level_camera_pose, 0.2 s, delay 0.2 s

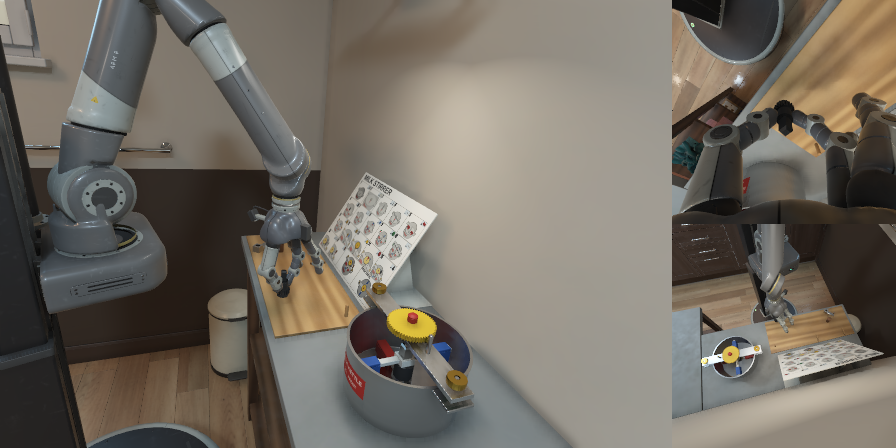R -86 425 729, 0 100 0, 55 0 84, 15, tips 0 -20 176, 30 97 175, 0 19 178, -30 102 173. Camera 525, 3 36 93, 100 -9 0
R479606432500600500555500584015t500500500i500500500m500500500r500500500

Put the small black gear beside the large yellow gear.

R497593415500600501549499587001t500512496i500498501m500482493r500494503
